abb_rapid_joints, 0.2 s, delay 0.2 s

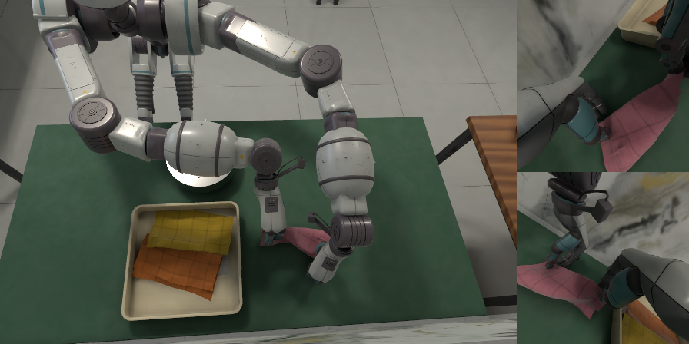R joints 129 -20 -91 62 48 -83 85, 777 446 915, 16 1 -99, 99 2 16, 0, tips 22 51 152, 28 69 154, 6 64 152. L joints -38 125 58 59 115 -63 -25, 847 591 840, -32 13 -94, -87 35 34, 32, tips 21 -32 153, 30 -84 155, 6 -84 155. Torso joints 289. Base. Camera 1017 345 1850, -42 7 -90, 4 100 5
T_ROB_R: MoveAbsJ [128.8,-20.4,-91.3,61.9,47.6,-83.0,84.7], vmax, fine, tool0;
T_ROB_R: g_MoveTo 0.0;
T_ROB_R: Set_thumb [22.3,51.2,151.9];
T_ROB_R: Set_index [28.0,68.6,154.2];
T_ROB_R: Set_middle [6.0,63.8,152.0];
T_ROB_L: MoveAbsJ [-38.0,124.8,57.8,59.3,114.7,-63.3,-24.6], vmax, fine, tool0;
T_ROB_L: g_MoveTo 31.7;
T_ROB_L: Set_thumb [21.2,-31.6,153.4];
T_ROB_L: Set_index [29.9,-83.7,154.7];
T_ROB_L: Set_middle [5.8,-83.7,154.6];
Set_torso [289.4];
Set_base [0.0,0.0,0.0];

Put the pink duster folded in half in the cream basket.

T_ROB_R: Set_thumb [25.1,76.0,140.9];
T_ROB_R: Set_index [28.6,49.6,146.2];
T_ROB_R: Set_middle [6.4,59.7,150.0];
T_ROB_L: MoveAbsJ [-37.9,123.5,57.5,60.9,114.1,-62.5,-24.3], vmax, fine, tool0;
T_ROB_L: g_MoveTo 31.5;
T_ROB_L: Set_thumb [20.9,-31.1,153.3];
T_ROB_L: Set_index [30.0,-83.6,154.8];
T_ROB_L: Set_middle [5.8,-83.6,154.6];
Set_base [0.1,0.0,0.0];
